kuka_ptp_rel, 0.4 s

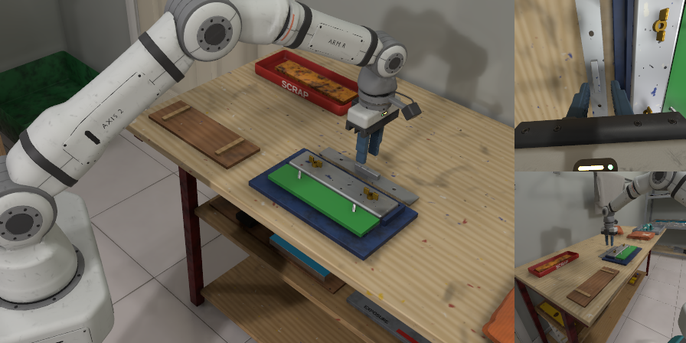R joints -5 49 67 0 64 -108, 732 57 824, -1 0 -100, -92 -39 1, 30. Torso joints 378. Base. Camera 139 -825 1586, 29 73 -62, 93 -37 1

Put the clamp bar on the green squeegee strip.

PTP_REL {A1 -0.12, A2 1.25, A3 -1.58, A4 0.00, A5 0.36, A6 0.12}
